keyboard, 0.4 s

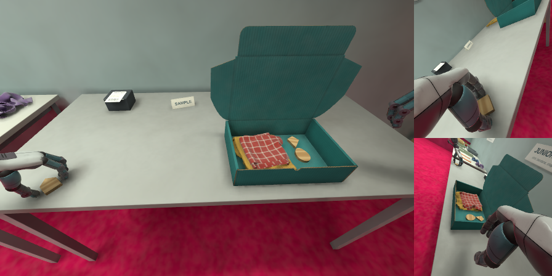R 597 284 372, 0 100 0, -86 0 51, 50, tips 21 23 153, 30 93 155, 6 93 154. L -524 469 297, 1 100 3, -57 3 -82, 60, tips 21 -18 153, 30 -97 155, 6 -98 155. Base. Head -5 42. Camera 490, 0 67 74, 100 0 0

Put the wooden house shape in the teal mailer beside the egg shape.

R> x1 L> r1 w1 x17 thumb 0 -4 -1 index 0 4 -1 middle 0 4 -1
